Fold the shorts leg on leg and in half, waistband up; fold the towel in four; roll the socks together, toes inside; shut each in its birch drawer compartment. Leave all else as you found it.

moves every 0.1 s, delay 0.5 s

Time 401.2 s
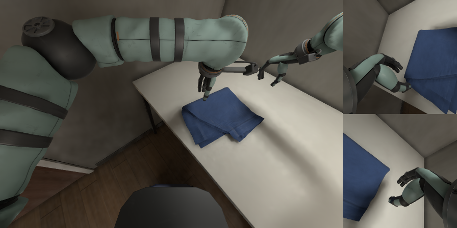C557 R597576339506598481469520593042t513512604i518566605m503567605e629537259 L531575321499597474496474403042t513488604i518434605m503433605e456526299 E500542

R497501471505496502500
R496503472505497502500
R496505473505497503500
R496506473505496503500
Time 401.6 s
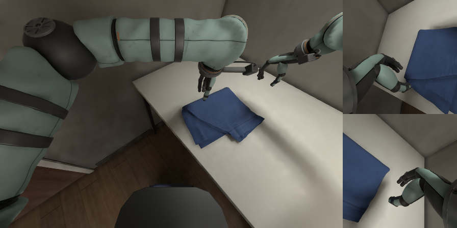C558 R596576337506598481469520593042t513512604i518567605m503567605e630536256 L531575321499597474496474404042t513488604i518434605m503433605e456526298 E500542

R496507473506495503500
R496508473506495503500
R496510475506496503500
R496512477506496503500
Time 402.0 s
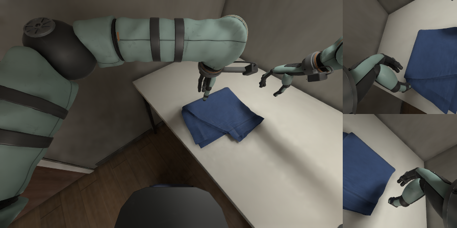C557 R595578326503599490463511592045t512511604i518568605m503568605e633528242 L531575321499597474496474404042t513488604i518434605m503433605e456526299 E500542

R496514480506495504500
R495514483506495504500
R495514486506496503500
R495514488506496503500
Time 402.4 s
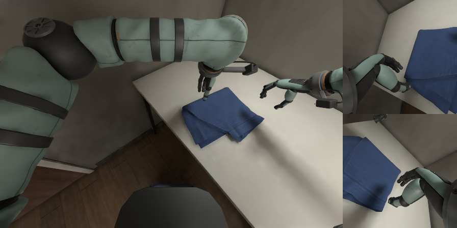C557 R593583315500600499457501590045t512511604i518568605m503568605e631516230 L531575321499597474496474404042t513488604i518434605m503433605e456526299 E500542

R494514491505497502500
R494514494503498501500
R495516496
R496518496
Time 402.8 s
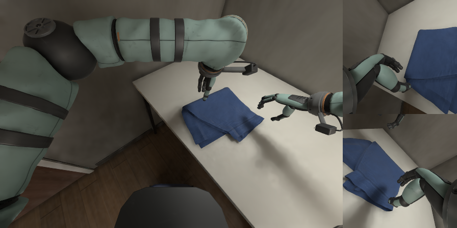C557 R592590308495599509451490586045t512511604i518568605m503568605e629512225 L531575321499597474496474404042t513488604i518434605m503433605e456526299 E500542

R496518496
R496517497500500500500
R497510498e505514505 Le501502500
hold
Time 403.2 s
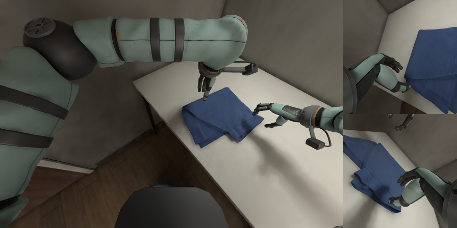C557 R590597305492599514448484584045t512511604i518568605m503568605e630513227 L531575321499597474496474404042t513488604i518434605m503433605e456526299 E500542

R499496499
hold
hold
hold
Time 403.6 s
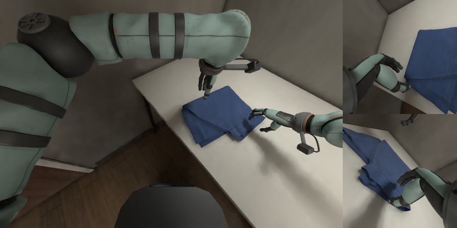C558 R588603303491599513448485584045t512511604i518568605m503568605e631515229 L531574320499596474496474404042t513488604i518434605m503433605e456525298 E500542

hold
R498499498
R497499498
hold
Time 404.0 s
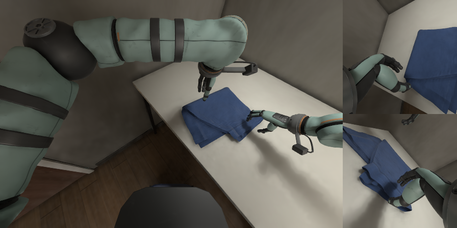C557 R589604305491599513448484584045t512511604i518568605m503568605e632518230 L531575321499597474496474403042t513488604i518434605m503433605e456526299 E500542

hold
hold
R498500499 L493499501
R498501498 L486500504
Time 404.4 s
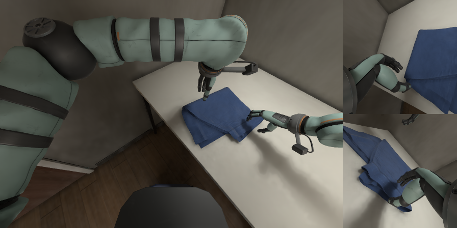C557 R588604305492599513448484584045t512511604i518568605m503568605e632518230 L531575321499597474496474403042t513488604i518434605m503433605e456526299 E500542

R498502498 L484500505500499500500
R498502498 L483500505
R499503499 L482500505
R499503499 L482500506
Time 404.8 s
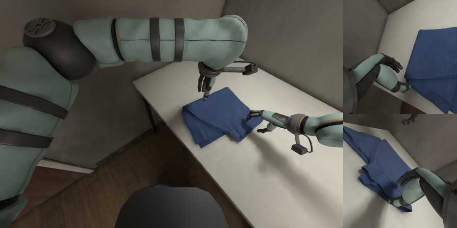C557 R588605305492599513448484584045t512511604i518568605m503568605e632519230 L530576322499597474496474403042t513488604i518434605m503433605e455526299 E500542

R498503498 L481500506500499500500
R498503498 L480500506
R498503498 L480500506
R498503498 L480501507500499500500
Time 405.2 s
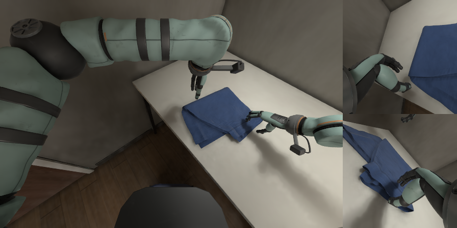C557 R588606305492599513448484584045t512511604i518568605m503568605e633520231 L523576324500597474497474403042t513488604i518434605m503433605e448527300 E500542

R499503498 L480501507
R499503498500500499500 L481500506
R498502498 L482500505500499501500
R498502498 L483500505
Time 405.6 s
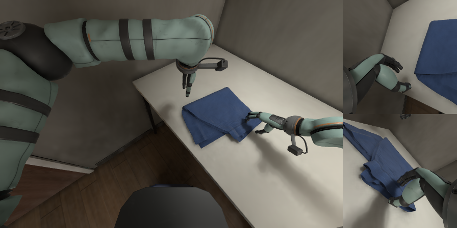C557 R588608305492599513448484584045t512511604i518568605m503568605e633521231 L515577328500597474498474403042t513488604i518434605m503433605e441527300 E500542

R499502498 L484500505
R499502498 L486500504
L491499502
hold
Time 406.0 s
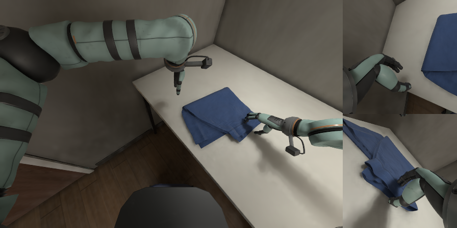C557 R588610305492599513448485584045t512511604i518568605m503568605e634523232 L507578331500597474499474403042t513488604i518434605m503433605e434528299 E500542

hold
hold
hold
hold
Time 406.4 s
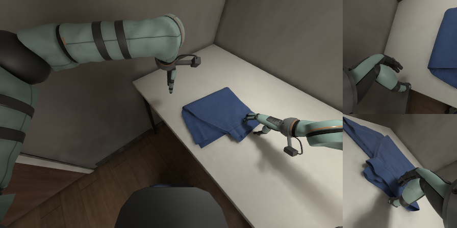C557 R588611305492599513448485584045t512511604i518568605m503568605e634524232 L502578333500597474500474403042t513488604i518434605m503433605e430529299 E500542

R499499497
hold
hold
hold
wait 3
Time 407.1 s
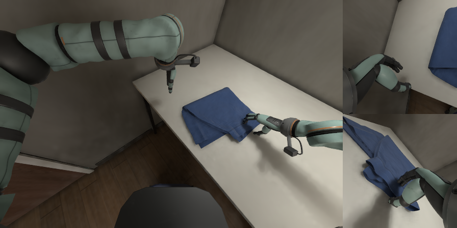C557 R588611305492599513448485584045t512511604i518568605m503568605e634523232 L502578333500597474500474403042t513488604i518434605m503433605e430529299 E500542

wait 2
R498500498500500499500
R498501498501500498500
R498501498501500498500
R499501497501500497500
R499501497502500497500
R498502498502500497500
R499502498501500497500
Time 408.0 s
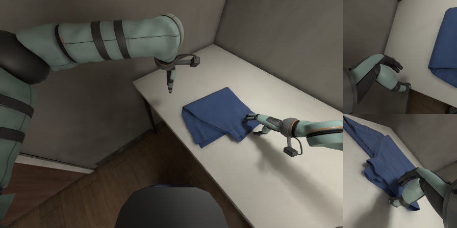C557 R588611305494599513447485584045t512511604i518568605m503568605e634524232 L502578333500597474500474403042t513488604i518434605m503433605e430529299 E500542

R499501498501500498500 L499499499
hold
hold
Rm500500501
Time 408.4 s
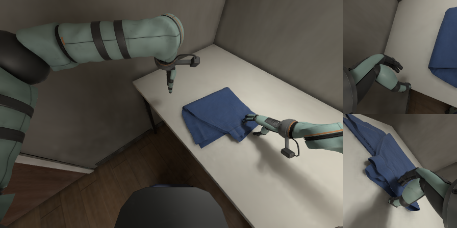C557 R588612305498599516447486583045t512511604i518568605m503568605e634524233 L502578333500597474500474403042t513488604i518434605m503433605e430529299 E500542

Rt501500501i501499501
Rt501503500i500497500m500497500
R500501500t500505500i500495500m500495500
R499502501501500500500m500495500
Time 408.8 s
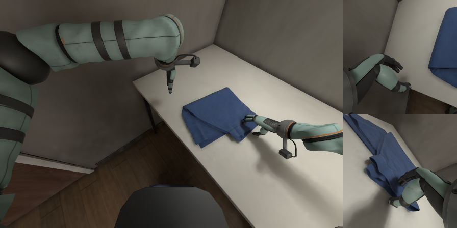C557 R588612305500599517447486583045t512510604i517569605m503568605e634525233 L502579333500597474500474403042t513488604i518434605m503433605e430529299 E500542

R499502501502499500500t500505500i500495500m500495500
R499502501502499501500t500504500i500495500m500495500
R499502501502500502500t500504500i500495500m500495500
R499503501502500502500t501504500i500495500m500495500
R499503502503500502500i500495500m500495500
R499503502504500502500t501504501i500494500m500494500
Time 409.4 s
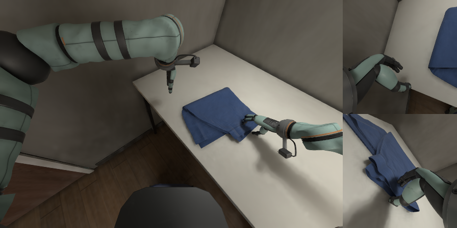C557 R588612306499598518446485583039t512513604i517565605m503565605e634525234 L502579333500597474500474403042t513488604i518434605m503433605e430529299 E500542

R499503503504500502500i500494500m500494500
R498504503505500503500t501504501i500494500m500494500
R498504503506500504500t501505500i500494500m500494500
R498504503506499504500t501506500i500493500m500494500
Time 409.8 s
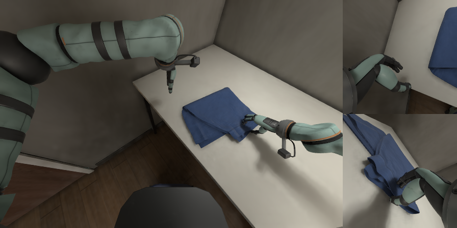C557 R588612306497598521446481582032t512516604i517561606m503560606e635526234 L502579333500597474500474403042t513488604i518434605m503433605e430529299 E500542

R497504503504499503500t501506500i500493500m500494500
R497503502t501505500i500493499m500493499
R498502502t501504500i500492499m500493499
Rt501504500i500492499m500493499
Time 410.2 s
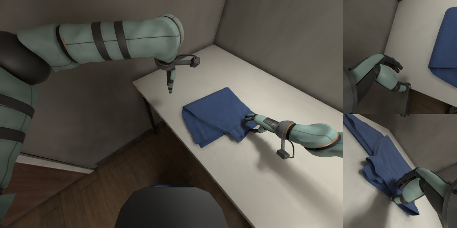C557 R587612308494596527447474581023t511519605i517555606m503554606e635526234 L502579333500597474500474403042t513488604i518434605m503433605e430530299 E500542

Rt501505500m500494499
Rt501501500i500493498m500499499
Rt502513496i499490496m501494497
Rt503524490i498483492m501490495
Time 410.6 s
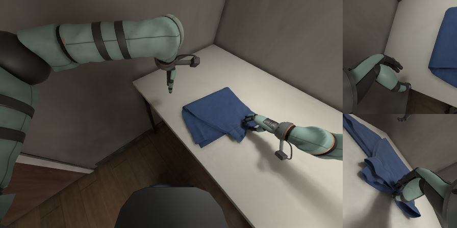C557 R586612309490595531447469579010t511526604i518549606m503548606e635528234 L502579333500597474500474403042t513488604i518434605m503433605e430529299 E500542

Rt505532485i498478489m501487494
hold
hold
hold
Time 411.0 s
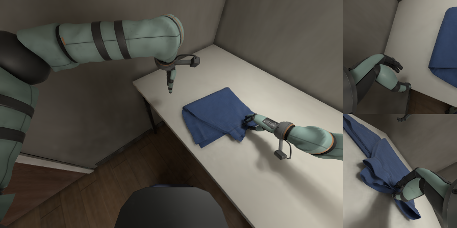C557 R586612309490594532447468579007t512526605i518545606m503546606e635528234 L502579333500597474500474403042t513488604i518434605m503433605e430529299 E500542

Rt505531485i498479489
Rm503489495
hold
Rt505532485m503489494
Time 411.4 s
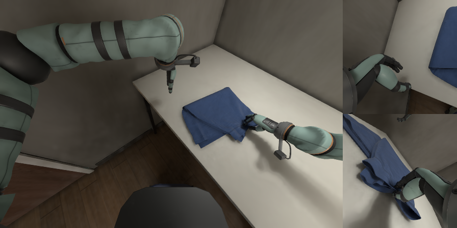C557 R586612309490594532447468579001t512528604i517542605m501543605e635528234 L502578333500597474500474403042t513488604i518434605m503433605e430529299 E500542

R501500502498501498500m502488494
R500497503496502497500
R499494504495502497500i497478488
R498491504495501496500
R498490505495501496500t505533484
R497490505494501496500
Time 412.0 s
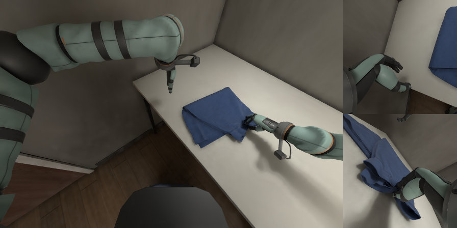C557 R586612309491594531447469579001t512528604i518542605m502543605e635528234 L502579333500597474500474403042t513488604i518434605m503433605e430529299 E500542

R497489504494502496500m502488493
R496489504493501497500
R496489504493501497500
R496490504493501498500
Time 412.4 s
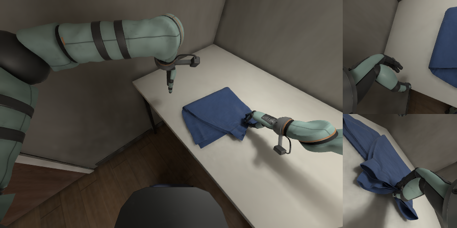C557 R586610311497597525448477582001t512528605i518541605m503542606e634527235 L502578333500597474500474403042t513488604i518434605m503433605e430529299 E500542

R496489504493500498500
R496489504493500498500
R496489504493501499500
R496490504494500499500
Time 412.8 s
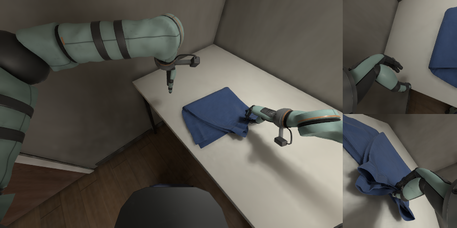C557 R585605313502599515448488585001t512528605i518541605m502542606e634527237 L502578333500597474500474403042t513488604i518434605m503433605e430529299 E500542

R496490504494500499500
R496491503495501499500
R498494501497500499500
R499496500
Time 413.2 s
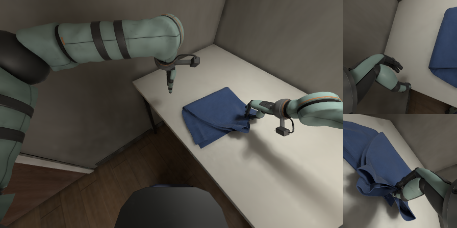C557 R584602315505600504449499586001t512528605i518541605m502541605e634527240 L502578333500597474500474403042t513488604i518434605m503433605e430529299 E500542

hold
hold
hold
hold
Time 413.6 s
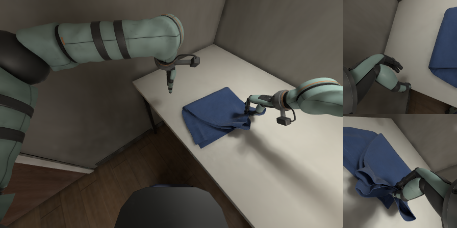C557 R582598317506600496449507586001t512528605i518541605m502541605e633528243 L502578333500597474500474403042t513488604i518434605m503433605e430529298 E500542

hold
R500498500
hold
hold
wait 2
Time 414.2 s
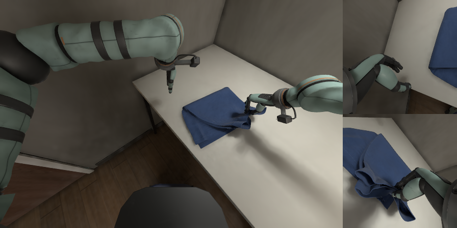C557 R582598317507600496449507586001t512528605i518541605m502541605e633528243 L502578333500597474500474403042t513488604i518434605m503433605e430529299 E500542

hold
R497492501499501500500
R496486504498501499500
R496484505498500499500
R496485505498500499500
R496484506498501499500
R495484506498501499500
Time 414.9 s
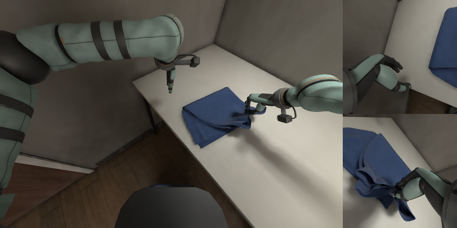C557 R583598317507600495449507586001t512528605i518541605m502541605e633528243 L502578333500597474500474403042t513488604i518434605m503433605e430529299 E500542

R495484506498500499500
R495484507498500499500
R494484508498501499500e495499514
R494484508498501499500
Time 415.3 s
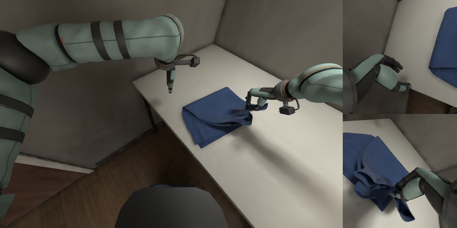C557 R581591320508599492450511586001t512528605i518541605m502541605e632528246 L502579333500597474500474403042t513488604i518434605m503433605e430529299 E500542

R494484508497501499500
R494485509
R494485510498500499500
R494484510497500499500
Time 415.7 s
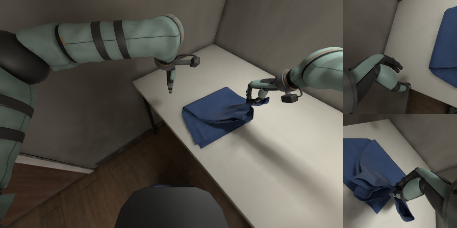C557 R579585323509599489450514586001t512528605i518541605m502541605e631528250 L502579333500597474500474403042t513488604i518434605m503433605e430529298 E500542

R493484510497501499500
R493485510498501499500
R493486511498501499500
R492486512498501499500
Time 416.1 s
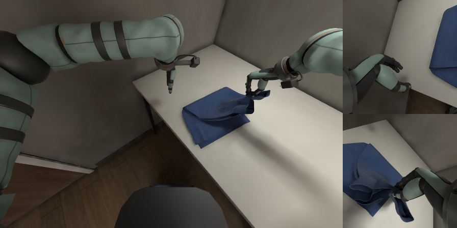C557 R577579327510598485452518586001t512528605i518541605m502541605e629528256 L502579333500597474500474403042t513488604i518434605m503433605e430529299 E500542

R492487512
R492487512
R492486513500501499500
R492486513
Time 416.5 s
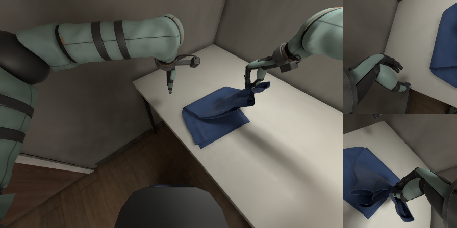C557 R575573332511598481453522585001t512528605i518541605m502541605e625528263 L502579333500597474500474403042t513488604i518434605m503433605e430529298 E500542

R491487514
R491487515500501500500
R492488515
R491490514
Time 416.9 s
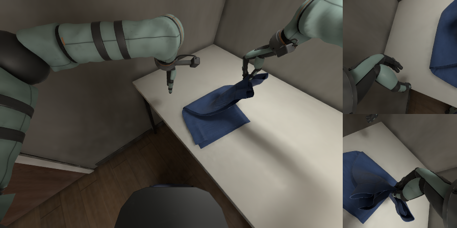C557 R572568338511597479454524585001t512528605i518541605m502541605e621527269 L502579333500597474500474403042t513488604i518434605m503433605e430529298 E500542

R491491513501501500500
R492492514
R492494513
R492495513
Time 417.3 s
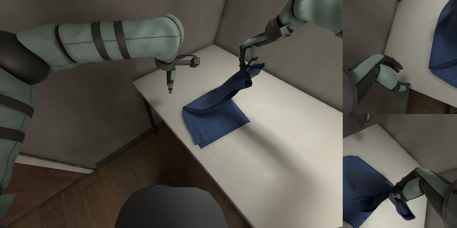C557 R568563345511597478455525586001t512528605i518541605m502541605e615526276 L502579333500597474500474403042t513488604i518434605m503433605e430529298 E500542

R492497513501501500500
R492498512502501501500
R493499511503501501500
R493501511
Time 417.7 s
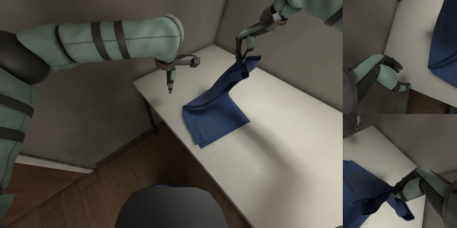C557 R565560352511597478456524586001t512528605i518541605m502541605e609526281 L502579333500597474500474403042t513488604i518434605m503433605e430529298 E500542

R493502510502500501500
R493502511503500501500
R492503511503501501500
R493503509
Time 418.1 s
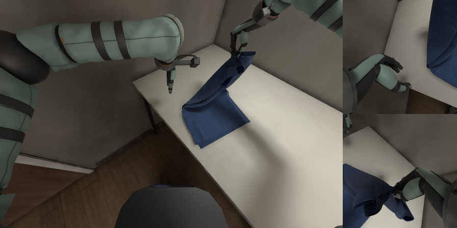C557 R562560358510597480456523587001t512528605i518541605m502541605e605527285 L502579333500597474500474403042t513488604i518434605m503433605e430529298 E500542

R496501505502500500500
R499499501
hold
R499498498
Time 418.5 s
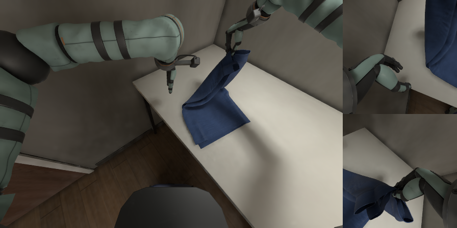C557 R559562364508598483457519588001t512528605i518541605m502541605e601529288 L502579333500597474500474403042t513488604i518434605m503433605e430529298 E500542

hold
hold
hold
hold
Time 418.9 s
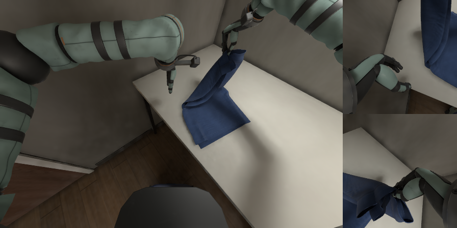C557 R558563366508599485457517589001t512528605i518541605m502541605e600529289 L502579333500597474500474403042t513488604i518434605m503433605e430529298 E500542

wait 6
R498502500502500502500
R497506501505500503500
R497508500507500504500
R497507499508500504500
R498506498507500503500
R499505496506500503500e509505494
